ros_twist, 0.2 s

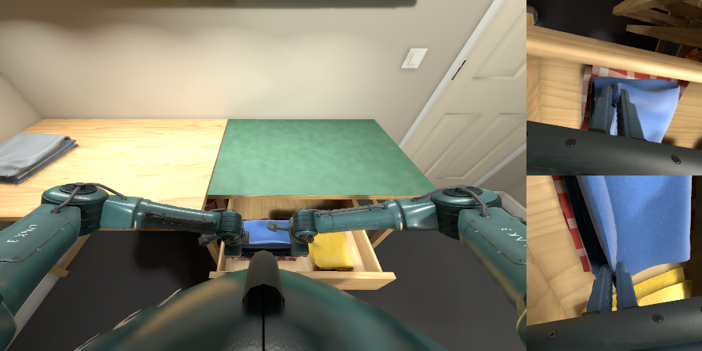R 385 -109 693, 18 0 -98, 98 -1 18, 7. L 381 91 692, 18 1 -98, 98 -1 18, 9. Base. Head 0 45. Camera 111 0 1314, 71 0 -71, 0 -100 0

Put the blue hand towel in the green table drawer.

right_twist: {linear: {x: -0.017, y: 0.005, z: -0.005}, angular: {x: 0.02, y: 0.15, z: 0.01}}
right_gripper: {position: 0.040}
left_twist: {linear: {x: -0.014, y: 0.000, z: -0.002}, angular: {x: 0.02, y: 0.18, z: 0.01}}
left_gripper: {position: 0.021}
cmd_vel: {linear: {x: 0.000, y: 0.000}, angular: {z: 0.00}}
head: {pan: 0.00, tilt: 0.00}
